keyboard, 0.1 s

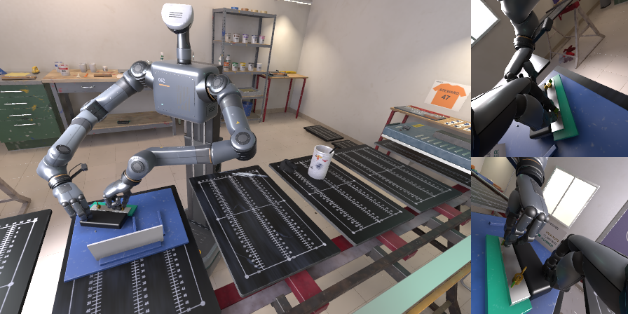R -481 608 562, 37 91 -22, 62 -41 -67, 0, tips 16 41 120, 24 51 125, 6 50 124, -13 41 61. L -388 603 621, 1 100 0, 98 -1 19, 0, tips 18 -40 123, 24 -56 126, 6 -51 123, -13 -41 63. Base. Camera 648, 4 50 86, 100 -8 0

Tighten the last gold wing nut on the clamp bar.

R> thumb 2 11 -4 index -1 -5 -3 middle 0 -5 -3 L> r1 e7 thumb 0 -2 -1 index 0 2 -1 ring 0 0 -1
